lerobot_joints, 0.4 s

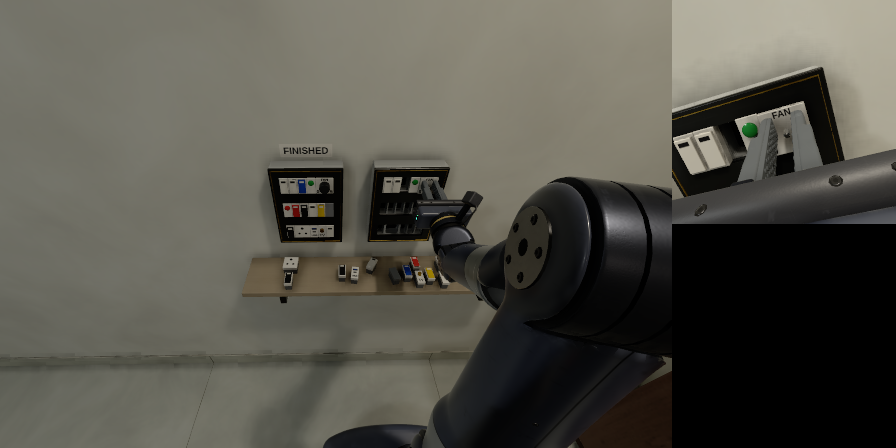R joints 17 17 115 -21 -51 16, 577 -89 1117, 99 0 13, 0 -100 0, 16. Torso joints 423. Base. Camera 26 152 1459, 77 -1 -64, -2 -100 0
{"j1.pos": 16.7, "j2.pos": 17.0, "j3.pos": 114.7, "j4.pos": -21.1, "j5.pos": -51.4, "j6.pos": 15.9, "grip.pos": 15, "t1.pos": 423.0, "forward.pos": 0.0, "left.pos": 0.0, "turn_left.pos": 0.0}

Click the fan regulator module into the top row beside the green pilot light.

{"j1.pos": 15.9, "j2.pos": 18.9, "j3.pos": 112.2, "j4.pos": -20.5, "j5.pos": -50.6, "j6.pos": 15.5, "grip.pos": 15, "t1.pos": 423.0, "forward.pos": -0.3, "left.pos": 0.0, "turn_left.pos": 0.0}
